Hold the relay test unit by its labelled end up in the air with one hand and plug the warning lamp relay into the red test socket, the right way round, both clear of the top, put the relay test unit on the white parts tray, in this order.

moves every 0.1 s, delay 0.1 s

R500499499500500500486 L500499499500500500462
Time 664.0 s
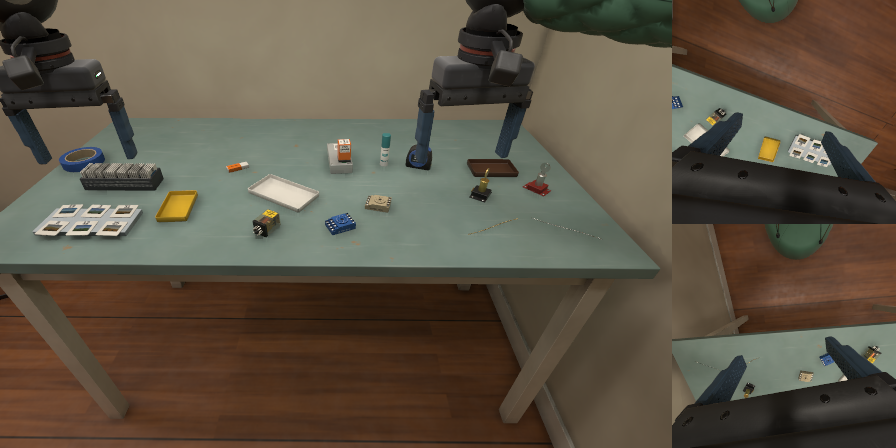C538 R547562365500600500401500487110e664524320 L411564368500600500401500486110e323527279

R498501505499505501500 L503501501500501500500
R494505514498513502500 L508505505500503500500
R491508520497517502500 L510508508500504500500
R490509522496519503500 L511510508500504500500
R491509521497519503500 L511510507500504500500
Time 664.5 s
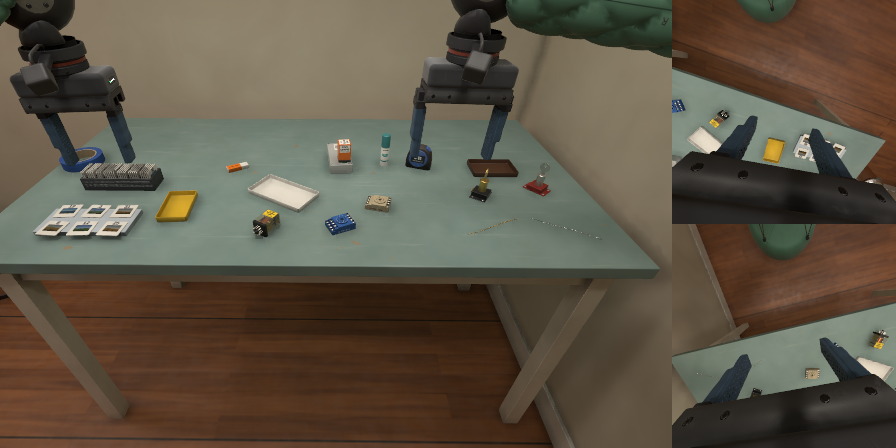C538 R544565372497600496400497506096e661525323 L414567371500600500400500490072e325527282

R491507521497519503500e488500513 L511509507501504500500
R491507521497519503500 L510508507501504500500
R491508521497519502500 L510508507500504500500
R490509521497519502500 L511509507500504500500
R490508522497519503500 L511510508500504500500
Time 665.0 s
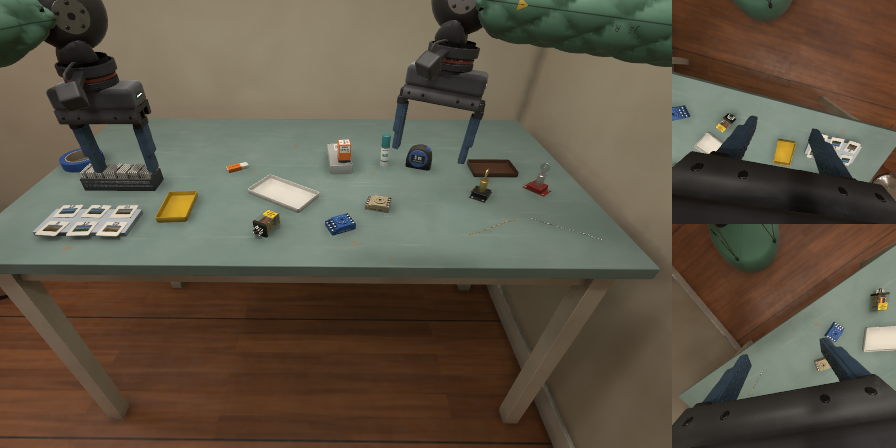C538 R539570384490599492409495541096e656526328 L420573376500600500400500498072e328529288

R490508522497519503500 L510510508500504500500
R491508521497518503500e488503512 L511509507500504500500
R490507521497519503500e487501512 L511509507501504500500
R491507522497519503500 L510508507501504500500e509503514
R490507522498519503500 L510508507500504500500e510502515
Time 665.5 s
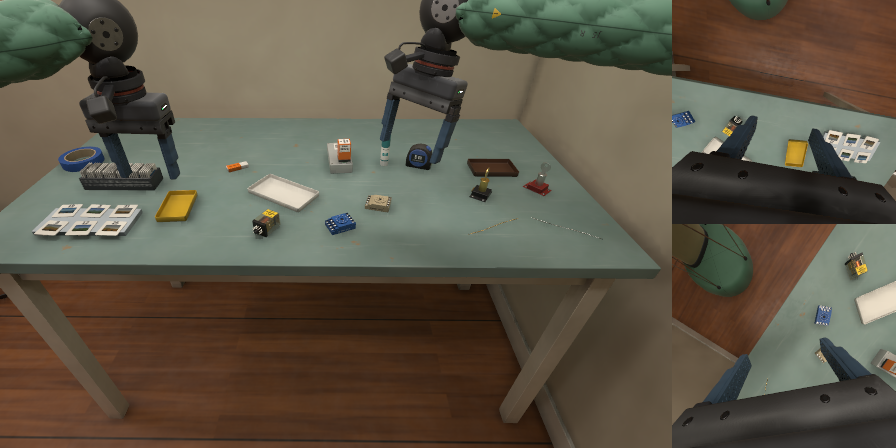C538 R534575396482598490430494571096e651527333 L425579380500600500400500506072e332530294

R490508522498519502500 L511509508500504500500e511503516
R490508522497519502500 L511509508500504500500
R491508523497519503500 L510509507500504500500
R490508523498519504500 L511509507500504499500
R490508523500519504500 L510509507501504499500
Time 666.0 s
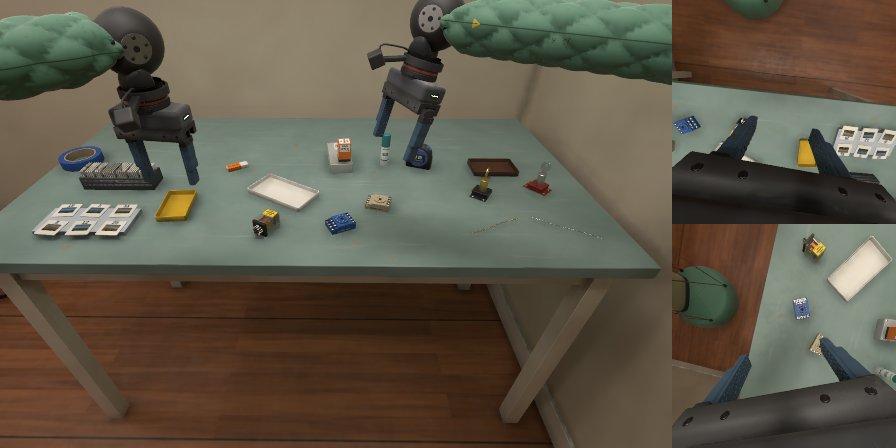C538 R529580409474596492459496591096e646528338 L431584385500600499401500513072e336531300

R490507523501519504500 L510509507501504500500
R490507523501519504500e488503510 L511509508500504500500
R490507524502519504500 L511509508500504500500
R490507524503518504500 L510509507500504500500
R491508524502518504500 L510509507500504500500
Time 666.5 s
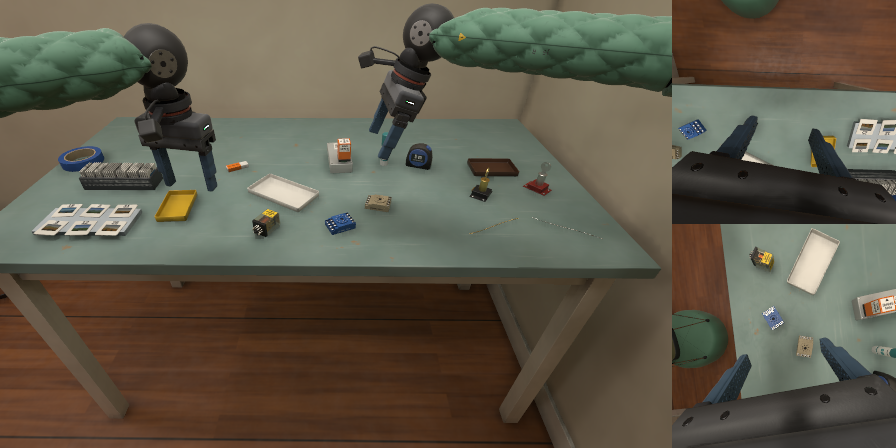C538 R523585422467594504494494600096e642529341 L437590389500600500402500521072e340533306

R491508524502519504500 L510509508501504500500
R491507524503519504500 L510509508501504500500
R491506524503519504500 L510509507500504500500
R492507523502519504500e483501512 L510509507500504500500
R492508523502519504500 L510509507500504500500
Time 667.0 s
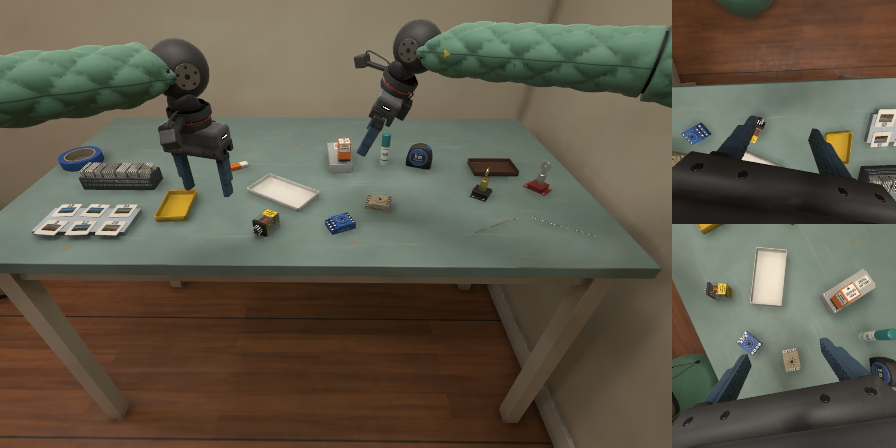C538 R518590436464591520530491595096e638531345 L442596394500600500404500528072e345536312

R491507524503519504500 L511509507500504500500
R491507524503519504500 L510509507501504500500e514504514
R491507524502519504500 L510509508501504500500e513505513
R492507524502519504500 L510509507500504500500
R493508524502519503500 L510509507500504499500
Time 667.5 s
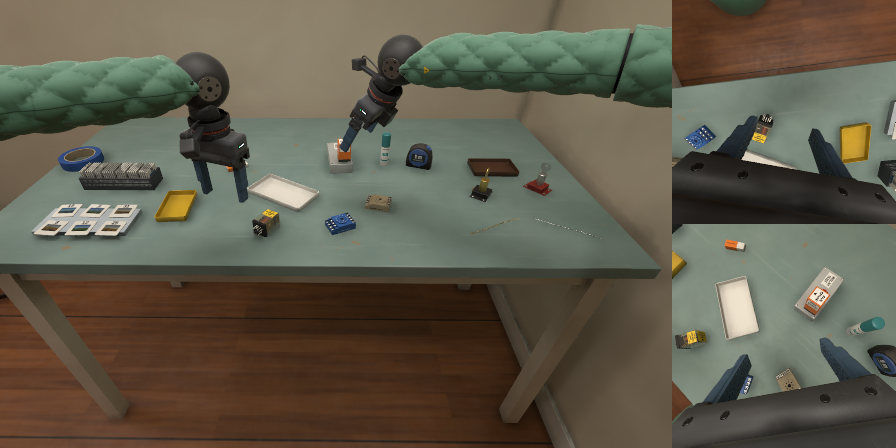C538 R514595449467588535561492578096e631530349 L448602399500600500406500535072e350538317

R492507524503519503500 L510509508500504500500
R492508523503519504500 L510509508500503500500
R492509523503519504500e472505515 L511509507501504500500
R493509524503519504500e470504515 L510509507501504500500
R493508523503519503500 L510509507500504500500
